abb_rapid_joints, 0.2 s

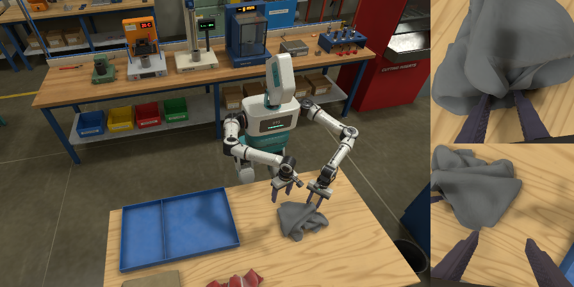R joints 107 21 -95 68 -75 97 -148, 549 -130 202, 0 0 -100, 26 -97 0, 80. L joints 83 32 -93 87 83 -60 3, 565 74 18, 23 -30 -92, -80 -60 0, 40. Torso joints 330. Base. Camera 1239 -601 1386, -70 14 -70, 24 97 -4
T_ROB_R: MoveAbsJ [107.2,21.1,-95.5,68.3,-75.4,96.8,-147.8], vmax, fine, tool0;
T_ROB_R: g_MoveTo 79.8;
T_ROB_L: MoveAbsJ [82.5,31.6,-93.2,86.5,83.0,-60.2,2.8], vmax, fine, tool0;
T_ROB_L: g_MoveTo 40.0;
Set_torso [330.1];
Set_base [0.0,0.0,0.0];

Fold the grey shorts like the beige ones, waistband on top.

T_ROB_R: MoveAbsJ [107.2,21.1,-95.5,68.2,-75.4,96.8,-147.9], vmax, fine, tool0;
T_ROB_L: MoveAbsJ [82.6,31.8,-93.1,86.8,83.1,-60.4,2.9], vmax, fine, tool0;
